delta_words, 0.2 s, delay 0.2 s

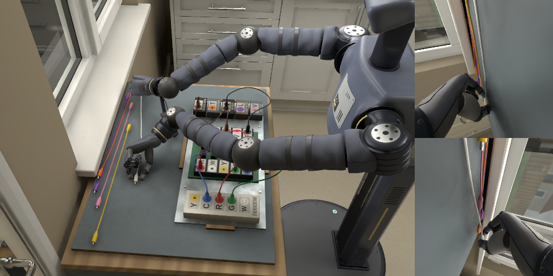R -243 935 1189, -7 53 84, -100 0 -9, 0, tips 14 38 125, 15 60 127, 6 45 63, -10 43 56, -22 41 51. L -217 955 774, -10 53 -84, 99 1 -11, 9, tips 14 -30 124, 15 -63 125, 6 -44 74, -10 -40 66, -21 -39 59. Base. Camera 977, 0 71 70, 100 -1 0

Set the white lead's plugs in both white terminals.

R left 1 down 1 tipaway 0t502512496i502487496m500500501r500500500l501500501 L down 12 tipright 1 close 9t501494500i500504500m500500500r500500500l500500500 B500500500
